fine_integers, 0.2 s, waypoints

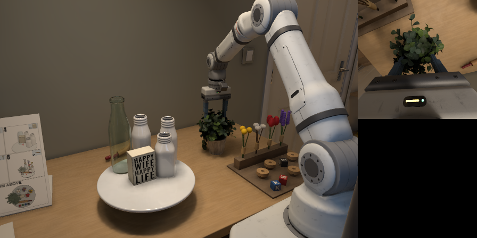R 643 -153 174, -1 -1 -100, 27 96 -1, 70. Base. Camera -209 559 591, 79 -49 -37, -53 -85 0
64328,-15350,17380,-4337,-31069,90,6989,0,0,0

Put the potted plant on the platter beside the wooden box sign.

64288,-15264,18000,-4340,-31078,88,5914,-7,0,0
